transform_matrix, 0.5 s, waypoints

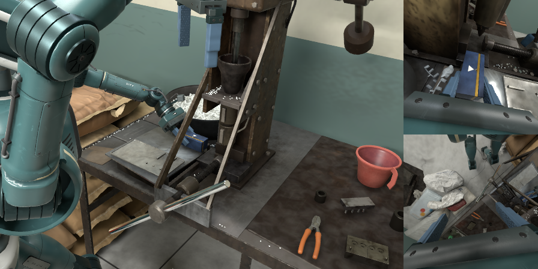R 360 -212 596, 0 0 -100, 0 100 0, 110. L 587 309 78, 44 -68 -58, -84 -55 0, 45. Base. Camera 87 -818 800, 38 78 -49, 91 -41 6
right matrix: -1.000 0.000 0.000 0.360 0.000 1.000 0.000 -0.212 0.000 0.000 -1.000 0.596; gripper: 0.110
left matrix: 0.321 -0.838 0.441 0.587 -0.487 -0.545 -0.682 0.309 0.812 0.004 -0.583 0.078; gripper: 0.045
base: 0.000 0.000 0.000

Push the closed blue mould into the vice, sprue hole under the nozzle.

right matrix: -1.000 0.000 0.001 0.358 0.000 1.000 0.001 -0.213 -0.001 0.001 -1.000 0.596
left matrix: 0.315 -0.838 0.445 0.586 -0.475 -0.545 -0.691 0.309 0.822 0.006 -0.570 0.082; gripper: 0.033
